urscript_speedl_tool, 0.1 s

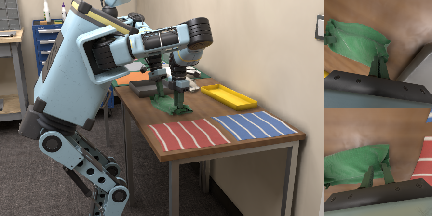R 67 563 1623, -1 100 1, 50 1 -86, 26. L -11 567 1786, 18 94 -29, -47 34 81, 3. Base. Camera 1381, 0 34 94, 100 1 0

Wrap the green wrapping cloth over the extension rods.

speedl(in_tool([0.000, 0.000, 0.000, 0.00, 0.00, 0.00]), a=5) # right
rq_move(195) # right
speedl(in_tool([0.000, 0.000, 0.000, 0.00, 0.00, 0.00]), a=5) # left
rq_move(243) # left
set_base([0.000, 0.000, 0.00])
